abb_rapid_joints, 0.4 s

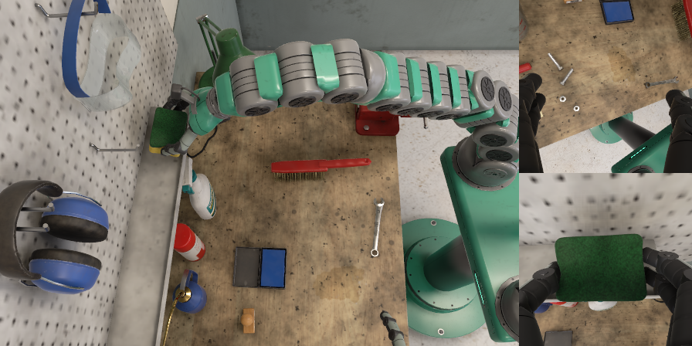R joints 22 16 -14 -1 5 28 108, 877 -192 1328, 77 -12 -63, -15 -99 0, 79, tips 0 -52 145, 12 43 147, -12 44 147. L joints 6 1 17 21 -5 27 56, 524 271 1163, 27 -44 -85, -44 -85 30, 126, tips 0 75 145, 12 -74 147, -12 -74 147. Camera 669 245 2079, 4 -39 -92, -99 9 -8
T_ROB_R: MoveAbsJ [22.1,15.9,-13.9,-1.4,5.5,27.9,108.5], vmax, fine, tool0;
T_ROB_R: g_MoveTo 78.8;
T_ROB_R: Set_thumb [0.0,-52.3,145.2];
T_ROB_R: Set_index [11.5,43.2,147.0];
T_ROB_R: Set_middle [-11.5,44.0,146.7];
T_ROB_L: MoveAbsJ [5.6,0.8,17.2,21.2,-5.3,26.6,56.2], vmax, fine, tool0;
T_ROB_L: g_MoveTo 126.1;
T_ROB_L: Set_thumb [0.0,75.2,145.4];
T_ROB_L: Set_index [11.5,-74.1,146.5];
T_ROB_L: Set_middle [-11.5,-74.1,146.5];

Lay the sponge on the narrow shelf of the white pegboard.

T_ROB_R: MoveAbsJ [23.3,14.7,-14.9,1.7,7.6,24.4,108.6], vmax, fine, tool0;
T_ROB_R: g_MoveTo 63.7;
T_ROB_R: Set_thumb [0.0,-48.8,145.4];
T_ROB_R: Set_index [11.5,41.0,146.9];
T_ROB_R: Set_middle [-11.5,41.5,146.6];
